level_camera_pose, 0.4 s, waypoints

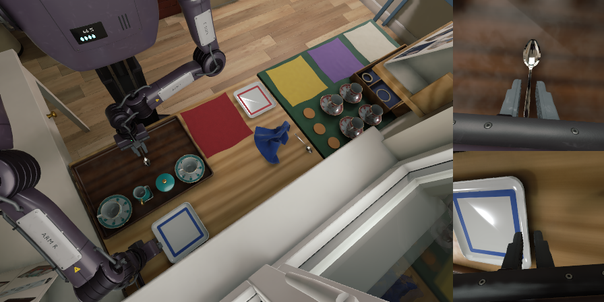R -148 842 -53, 26 95 18, -77 32 -55, 15. L -249 856 306, 14 96 -23, -85 0 -53, 20. Base. Camera 886, 11 93 35, 99 -12 0
R463710237526595518423532445015 L438714327514596477415500447020 B500500500

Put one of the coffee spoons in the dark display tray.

L442698328514596477415500447020
